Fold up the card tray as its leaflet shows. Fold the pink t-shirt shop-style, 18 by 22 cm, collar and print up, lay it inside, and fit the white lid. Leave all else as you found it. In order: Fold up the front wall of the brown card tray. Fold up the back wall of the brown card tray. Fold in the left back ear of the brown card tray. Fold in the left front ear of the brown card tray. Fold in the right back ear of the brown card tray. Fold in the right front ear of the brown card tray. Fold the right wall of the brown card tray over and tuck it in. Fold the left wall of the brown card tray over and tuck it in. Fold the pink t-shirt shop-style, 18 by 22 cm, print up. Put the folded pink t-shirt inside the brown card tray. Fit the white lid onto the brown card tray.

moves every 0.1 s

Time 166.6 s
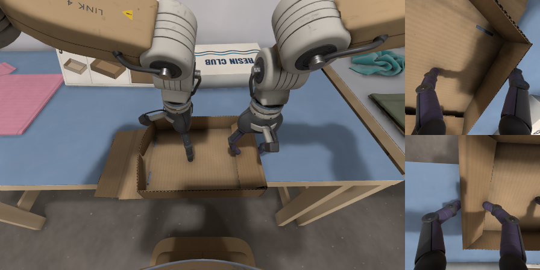C552 R530597313500600500400500498039t500472646i500528647e577504295 L483601327492599515454483587126t500574646i500425646e445507296 E500552

Lt500497501i500514505
Ri500499500
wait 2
Rt500502500i500495499
R501501500t500506499i500490498
R502502500
hold
R502501499
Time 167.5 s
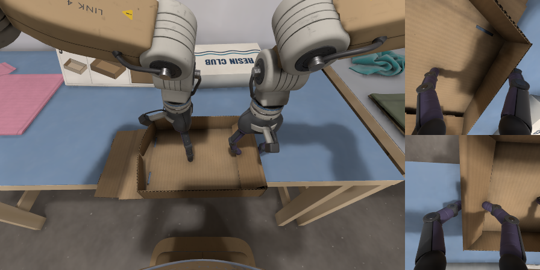C552 R531598313500600500400500498034t500475646i500526647e577504295 L483601327492599515454483587126t500574646i500425646e445507296 E500552

hold
Lt500498500i500515504
hold
R501500499 Li500515505
hold
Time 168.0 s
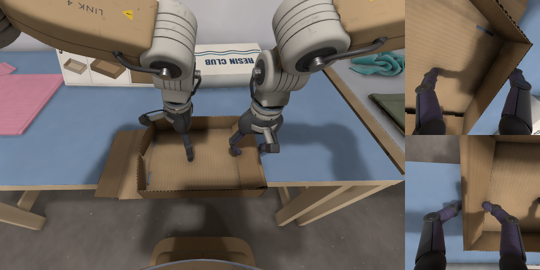C552 R531598313500600500400500498034t500476645i500526647e577504295 L483601327492599515454483587126t500574646i500426646e445507296 E500552

Lt500499501
Lt500500501
hold
Li500515505
hold
R502500499
